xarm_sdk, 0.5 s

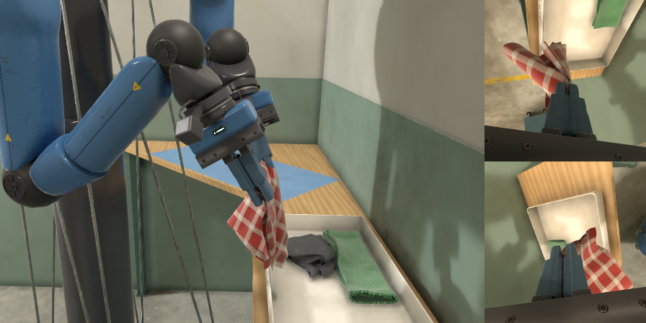R 394 -107 1041, 47 23 -85, -77 -38 -52, 6. L 344 1 1041, 50 -19 -85, 81 45 37, 3. Base. Camera 646 -573 1241, -50 82 -28, 85 53 2
right.set_servo_cartesian([393.8, -106.8, 1041.1, -148.6, 0.1, -63.8])
right.set_gripper_position(54)
left.set_servo_cartesian([343.6, 0.8, 1041.1, 156.2, 22.4, 109.8])
left.set_gripper_position(27)
base.move(0.0, 0.0, 0.0)

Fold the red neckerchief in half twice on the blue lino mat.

right.set_servo_cartesian([402.9, -74.2, 1050.5, -146.7, 4.0, -68.4])
right.set_gripper_position(0)
left.set_servo_cartesian([364.6, 38.1, 1050.1, 148.5, 18.4, 102.7])
left.set_gripper_position(49)
base.move(0.0, 0.1, 0.0)
